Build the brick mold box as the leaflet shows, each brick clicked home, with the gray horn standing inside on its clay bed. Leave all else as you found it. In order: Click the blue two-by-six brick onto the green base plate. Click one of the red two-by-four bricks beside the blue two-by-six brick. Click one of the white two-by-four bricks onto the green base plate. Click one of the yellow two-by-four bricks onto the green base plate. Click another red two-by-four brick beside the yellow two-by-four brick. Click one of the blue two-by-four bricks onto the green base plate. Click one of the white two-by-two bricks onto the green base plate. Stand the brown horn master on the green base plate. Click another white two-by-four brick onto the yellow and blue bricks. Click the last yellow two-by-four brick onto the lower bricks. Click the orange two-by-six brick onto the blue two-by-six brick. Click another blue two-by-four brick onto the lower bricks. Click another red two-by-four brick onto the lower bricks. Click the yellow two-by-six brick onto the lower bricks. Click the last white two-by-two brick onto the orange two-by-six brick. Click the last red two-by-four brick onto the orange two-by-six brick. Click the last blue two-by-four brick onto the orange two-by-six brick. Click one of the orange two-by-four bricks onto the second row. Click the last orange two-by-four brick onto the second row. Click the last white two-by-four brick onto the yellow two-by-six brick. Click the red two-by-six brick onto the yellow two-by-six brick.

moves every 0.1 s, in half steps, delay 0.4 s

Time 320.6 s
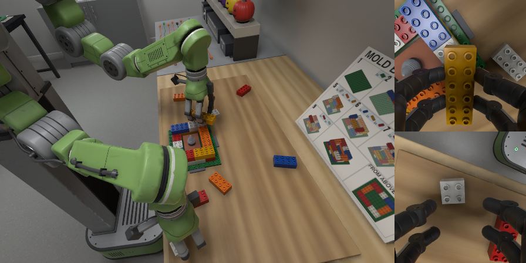C546 R480624289500600501449499586050t518467646i518533647m482533647r482467647e414576325 L491615379501600500555499584025t518520645i518479645m482479646r482520645e426578413

L459502469499548502500
L475514482500530502500
L485524489500516500500
L493518496498506500500
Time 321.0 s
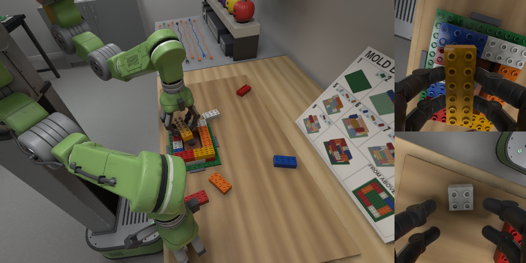C546 R480625287500600500448500585050t518467646i518533647m482533647r482467647e414577325 L476615366501600500593499536025t518519645i518479645m482479646r482520645e417576411

hold
hold
hold
hold
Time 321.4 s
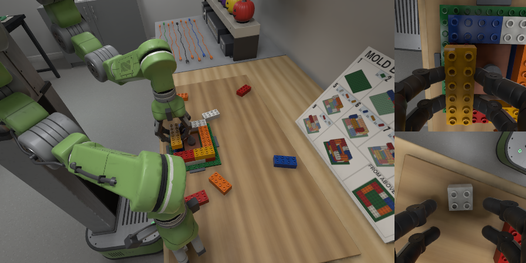C546 R480625287500600500448500585050t518467646i518533647m482533647r482467647e414577325 L471618362500600500599500516025t518519645i518479645m482479646r482520645e415577410

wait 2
L498510500502500500500
L500518500
L500516500
L499508502
L497504505
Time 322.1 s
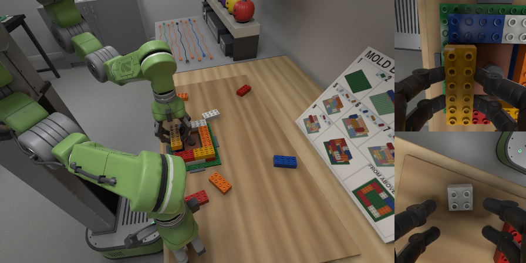C546 R480625287500600500448500586050t518467646i518533647m482533647r482467647e414577325 L471619362500600500599500516025t518519645i518479645m482479646r482520645e414578410

R499498502500498500500 L498504507
L497504505
R499498502500500500500 L498504500
hold
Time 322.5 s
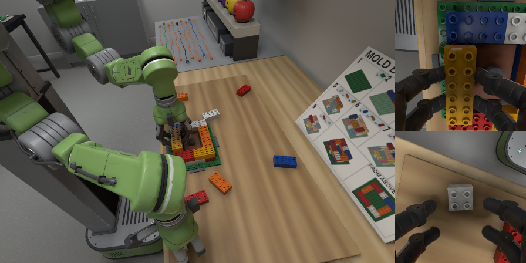C546 R480625287500600500448500586050t518467646i518533647m482533647r482467647e414577325 L471622362500600501599500516025t518519645i518479645m482479646r482520645e415579410

R498498500 L498500500
hold
hold
L499508502
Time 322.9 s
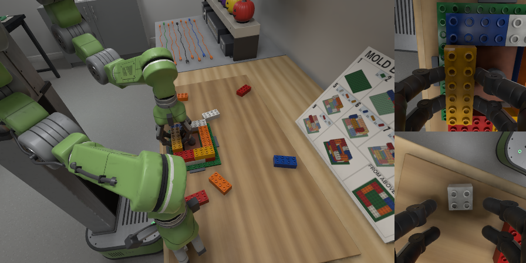C546 R480625288500600500448500585050t518467646i518533647m482533647r482467647e414577325 L471623362500600501599500516025t518519645i518479645m482479646r482520645e414580410

L497516503
L497514503
L498510500
L498518500
L495530503
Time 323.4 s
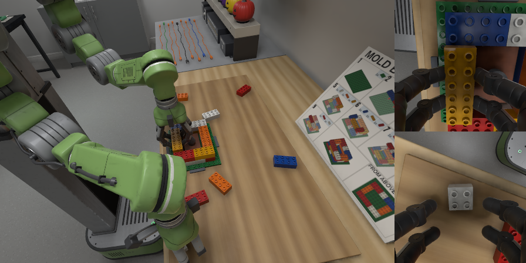C546 R480625287500600500448500585050t518467646i518533647m482533647r482467647e414577325 L471624362500600501599500516025t518519645i518479645m482479646r482520645e414580410

L495540505
L493548506502500501500
L493544506
hold
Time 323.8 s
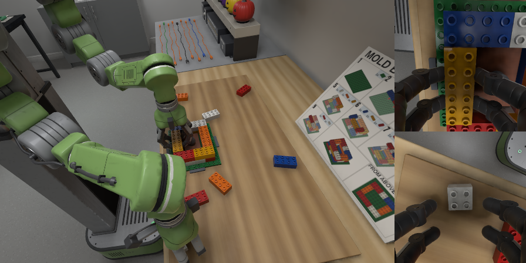C546 R480625288500600500448500585050t518467646i518533647m482533647r482467647e414577325 L471626362500600500599499516024t518519645i518479645m482479645r482520645e414581410

hold
R504526501t500505500i500494500m500494500r500506500 L497524503t500484494i500524491m500525490r500475490
R502546501t500511500i500489500m500489500r500511500 L499508502t500500501i500501500m500501500r500499500
R502538501t500512500i500488500m500488500r500512500 L499504502t500501500i500499500m500499500r500500501
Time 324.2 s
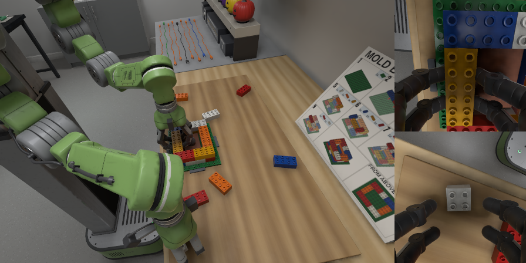C546 R480625288500600500448500585050t518467646i518533647m482533647r482467647e414577325 L471627362502600500599498516024t518520644i518479644m482480645r482520645e414582411

Rt500512500i500487500m500488500r500512500 L499502502t500501500m500499500r500501500
Rt500503499i500494498m500494498r500506498 L497496503t500502499i500499500m500499500r500501500
Rt500514494i500476490m500478491r500522491 L497484503t500502500i500499500m500499500r500502500
R496498501t500527486i500460477m500464479r500535479 L499464502t500509501i500492501m500491501r500510500
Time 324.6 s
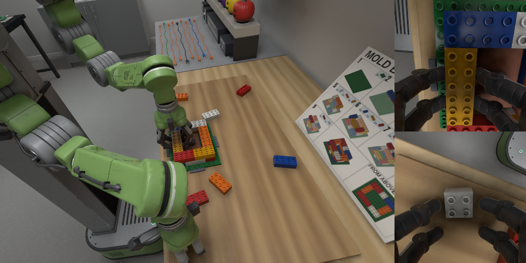C546 R480631288500600501448499585036t518474646i518526647m482527647r482474647e414580325 L471627362501600501599499516027t518521645i518478645m482478645r482521645e414582410

Rt500534481i500454471m500461474r500539474 L500448502500502500500t500509501i500491501r500510500
Ri500455472m500473482r500527482 L507456511500504500500t500507501
Rt500535481i500453470m500472481r500529481 L518474524500508500500t500503501i500496501
Rt501534482m500472482 L539490550500518500500m500498500r500501501
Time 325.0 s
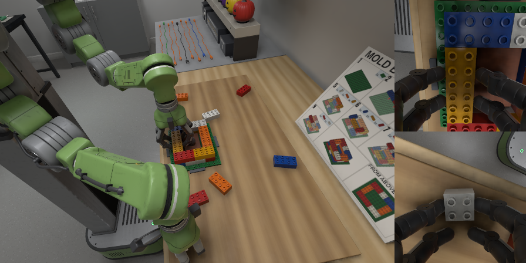C546 R480632288500600500448500585026t518479646i518521646m482511642r482490642e414580325 L471625362500600501599500516032t518524645i518476645m482476646r482524646e414581410

Rr500528481 L561496571500526500500
L575504586500530500500t500501500
R499498502 L581506593500534500500
R499488502 L582510597500536500500
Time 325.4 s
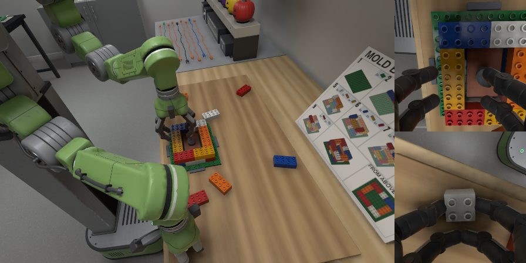C546 R480632288500600500448500585024t518480645i518521646m482505640r482496640e414580325 L473617364500600501599499513048t518532646i518468646m482468646r482533646e415577410

R499476504500498500500 L582508599500536498500
R501470514500494500500 L584508599501534498500
R505468530500488500500 L584508599501534498500
R514472558500476500500 L584510597500536498500
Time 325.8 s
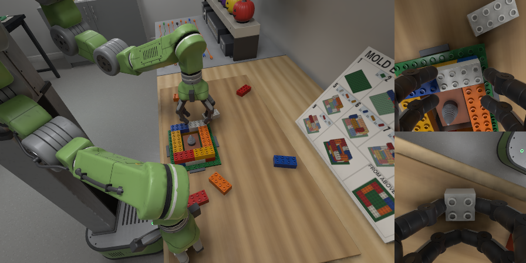C546 R480632288500600500448500585024t519480645i518521646m482505640r482496640e414580325 L488618381500600500600500491050t518533647i518467646m482467646r482533647e422574415

R524476587500464500500 L584508597500536498500
R528478606500456500500 L584508597500534498500
R531478616500452500500 L582508597499534496500
R524480622500450502500 L578508590501532496500
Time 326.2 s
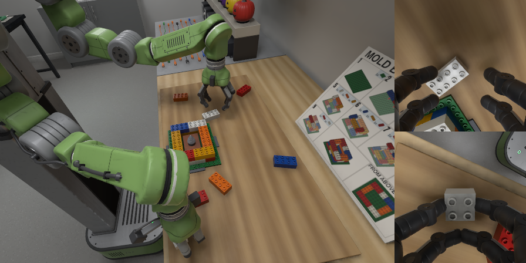C546 R481627291500600500444500583024t519480645i518521646m482505640r482496640e414578326 L507620402499600500594501466050t518533647i518467646m482467646r482533647e433570420

R518480623502450500500 L569508580501530496500
R512480623502450500500 L555506563501524498500
R508482624502448500500 L541506548501518498500
R508484624502448500500 L523506527499510496500
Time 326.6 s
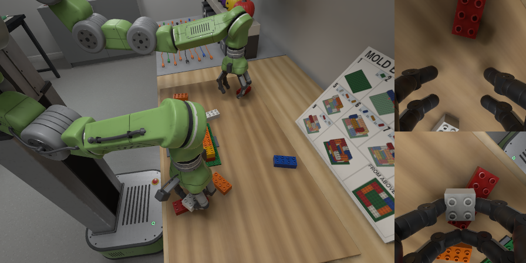C546 R488621315500600499419500559024t519480645i518521646m482505640r482496640e414576329 L527623425499600499580501441050t518533647i518467646m482467646r482533647e448564427

R510486621502450500500 L512508514499504496500
R508488614502454501500 L503506503501502498500
R507488601504460501500 L500500500
R506488581504468499500t499534482i501453470m500471480
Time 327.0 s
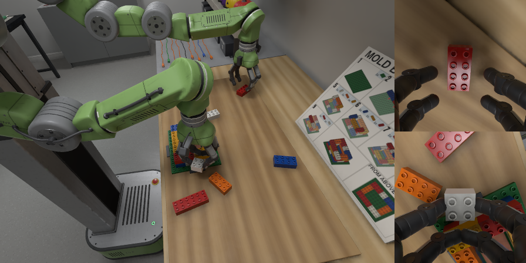C546 R491618337500600499404500530024t519480645i518521646m482505640r482496640e416573333 L537624436498600500570501429050t518533647i518467646m482467646r482533647e461555433

R505488561502476500500i501453470
R503492538502484500500i501453470
R500494518502492500500i502453470
R500498506i502453470
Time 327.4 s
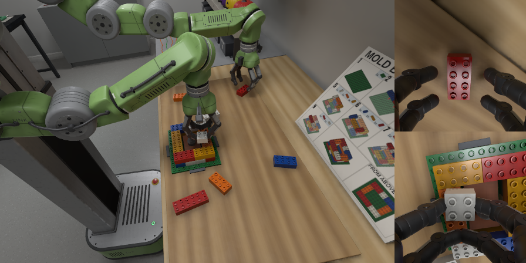C546 R493615361499600499400499496024t519480645i518521646m482505640r482496640e422571339 L539626438499600500569500428050t518533647i518467646m482467646r482533647e462554434

Ri502453470
Ri502453470
R498498499i502453470
Ri502453470
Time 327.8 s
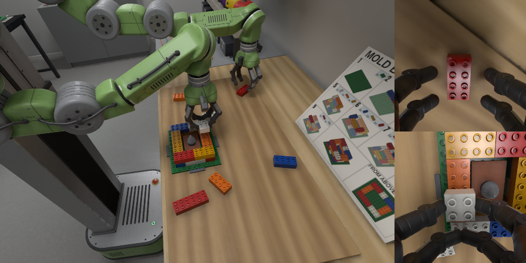C546 R494614371499600500401499483024t518480645i518521646m482505640r482496640e425570342 L539625438500600500569500428050t518533647i518467646m482467646r482533647e462555434

Ri501453470
Ri501453470
Ri501453470
Ri501453470
Ri501453470
Ri501453470
R498502500i501453470e500496500
R498514499i501453470
R499528496i501453470
R500530498i501453470
R500522498i501453470
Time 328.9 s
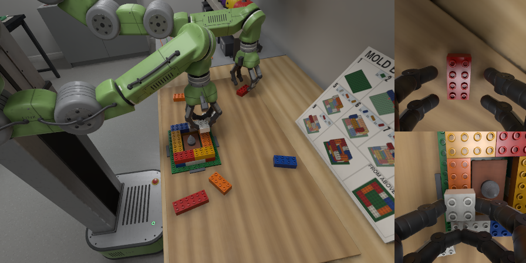C546 R494614371500600500401500483024t518480645i518521646m482505640r482496640e425570342 L539625438500600500569500428050t518533647i518467646m482467646r482533647e462555434

R498514500i501453470
R498510499i501453470
R496510499i501453470
R496514499i501453470
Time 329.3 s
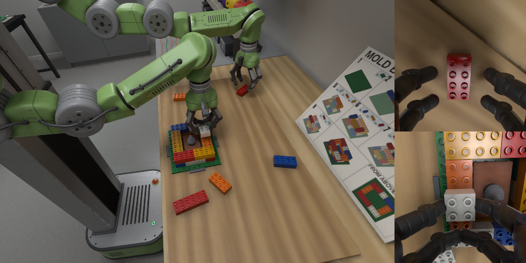C546 R494619371499600500401499483024t518480645i518521646m482505640r482496640e424571342 L539626438500600500569500428050t518533647i518467646m482467646r482533647e462554434

R496518499i501453470
R496520499i501453470
R496516499i501453470
Ri501453470
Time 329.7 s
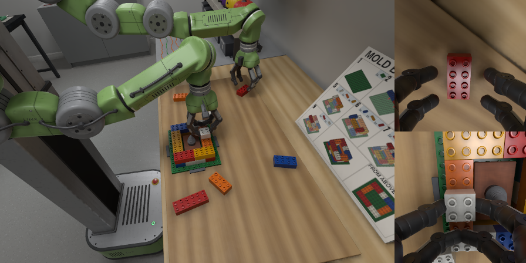C546 R494621371500600500401500484024t518480645i518521646m482505640r482496640e424573342 L539625438500600500569500428050t518533647i518467646m482467646r482533647e462554434

Ri501453470
Ri501453470
Rt500526488i501462481m500477486r500522486 L500504500t500497500i500503500m500502500r500497500
R496510499t500509497i500486496m500492496r500508496 L498524500t500492500i500508500m500508500r500491500
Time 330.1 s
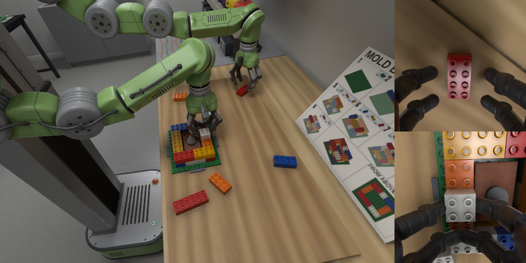C546 R494622371501600500401501484024t518480645i518521645m482505640r482496640e424573342 L539625438500600500569500428050t518533647i518467646m482467646r482533647e462554434

R498504499t500499500i500500501m500500501r500500501 L494542501t500488500i500512500m500512500r500488500
R498502499t500499500i500501500m500501500r500499500 L497534503t500488500i500512500m500512500r500488500
Rt500498500i500501500m500501500r500499500 L498512500t500496499i500506499m500505499r500493498
Rt500498500i500501499m500501499r500499499 Lt500486494i500521492m500521492r500478491
R498498499t500494500i500504500m500508501r500492501 Lt500474487i500538480m500537480r500462479
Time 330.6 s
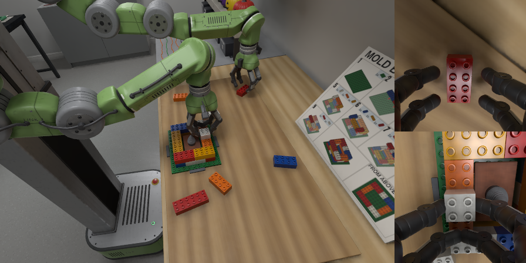C546 R494622371500600499401500484025t518480645i518521646m482506641r482496641e424573342 L539627438500600500569500428045t518530647i518470646m482469646r482530647e463555434

R498496500t500487501i500512500m500519504r500480504 Lt500467483i500545472m500545473r500455472
R498494500t500489501i500510501m500521505r500478505 L496496501t500468483i500545472m500545473
R498492500t500495501i500506501m500517504r500482504 L496486501
R498486499m500510502r500489502 L495476497
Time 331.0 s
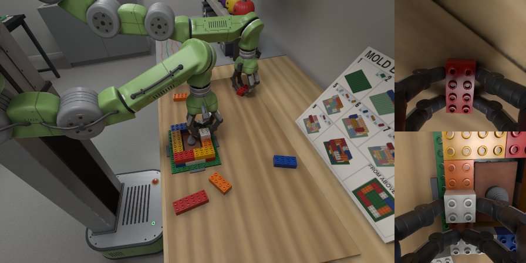C546 R494622371500600500401499483031t518477645i518524646m482508641r482493641e424573342 L539632439500600500569500428026t518521646i518478646m482478646r482521646e463556434

R498476499 L488472486500494500500
R500468498m500503500 L477472473500488500500
R511470493500492500500 L458472449500476500500
R529478485500480500500r500499500 L440472426500466500500
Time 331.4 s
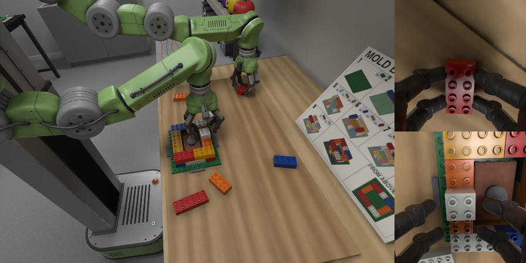C546 R494621371500600500401500483051t518466646i518533647m482527646r482473646e424573342 L539631439500600500569500428025t518520645i518479646m482479645r482520645e462556434

R560488469500462500500 L427474407500458502500
R590496455500446500500 L421474398500452502500
R612498445500434498500 L420476394499450502500
R623500441500428498500 L420476394499450502500
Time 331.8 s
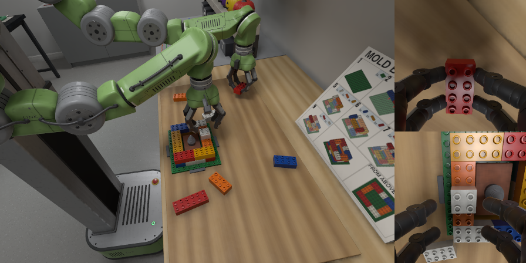C546 R496615370499600500402499479050t518467647i518533647m482533647r482468647e425570342 L533625431501600500578500437025t518520645i518479645m482479645r482520645e457559431

R627506438501426498500 L420476394499452504500
R625512438501426496500 L420474394499452504500
R618516444501430496500e603464485 L424474401499454502500e481500480
R605516451501436496500 L431476412500460502500
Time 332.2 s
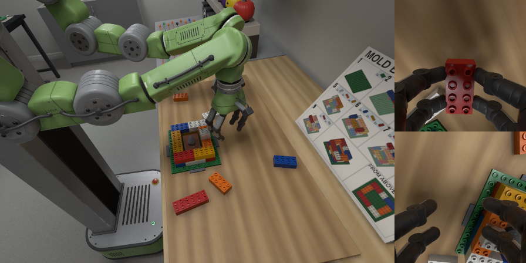C546 R516615360498600500419498442050t518467647i518533647m482533646r482467647e440564342 L517619410501600500594499467025t518520645i518479645m482479645r482520645e442567423

R583516461501448496500 L444486432500468502500
R563516470502462493500 L458494449499476502500
R537518483500476494500 L473504467499484502500
R518516491501488496500 L485506483499490502500
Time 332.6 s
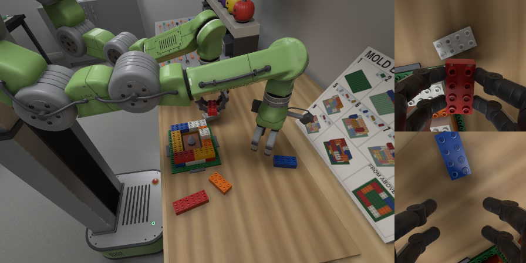C546 R542618348497600500458498409050t518467647i518533647m482533646r482467647e463554340 L501614389501600500600499500025t518520645i518479645m482479645r482520645e431570416

R506510499 L493504496
hold
hold
R497498503500500498500
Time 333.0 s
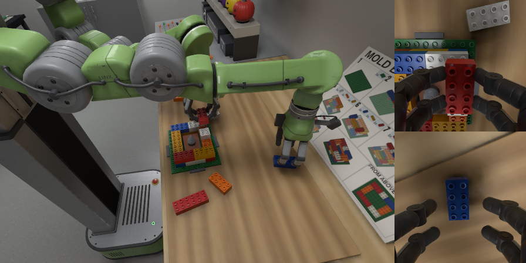C546 R553622342498600500482500402050t518467647i518533647m482533646r482467647e477546337 L493613379500600500599500516025t518520645i518479645m482479645r482520645e426572412

hold
hold
hold
R494498501
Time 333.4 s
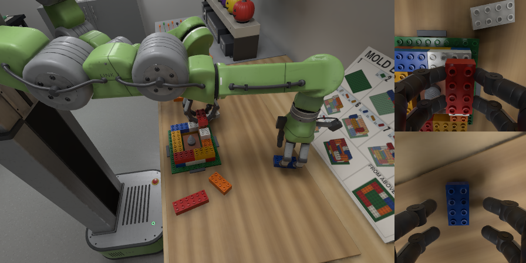C546 R554623342499600500483500401050t518467647i518533647m482533646r482467647e478546337 L493614378500600500599500517025t518520645i518479645m482479645r482520645e426572412

hold
hold
hold
hold
hold
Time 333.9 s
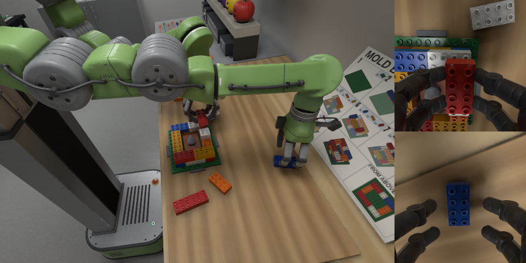C546 R554623342500600500483500401050t518467647i518533647m482533646r482467647e478546337 L493614378500600500599500517025t518520645i518479645m482479645r482520645e427572412

hold
L496514501502500500500
L497530503
L498530500500500502500
L500522500
L498514500
L496510501
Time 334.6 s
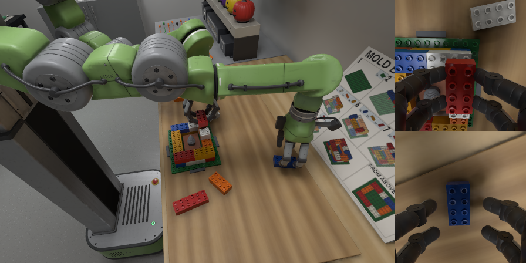C546 R554623342500600500483500401050t518467647i518533647m482533646r482467647e478546337 L493616378500600501599500517025t518520645i518479645m482479645r482520645e426572412

L496514501
L494524501
L495532503
L495538503
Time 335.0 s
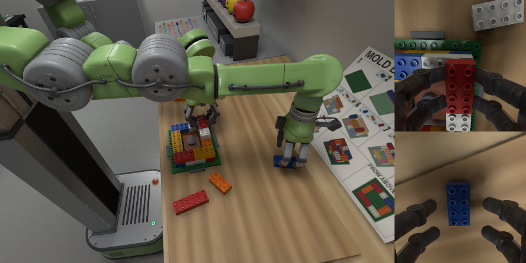C546 R554623342500600500483500401050t518467647i518533647m482533646r482467647e478546337 L493620378499600501599501517025t518520645i518479645m482479645r482520645e426575412

L493534504
L493534504
hold
hold
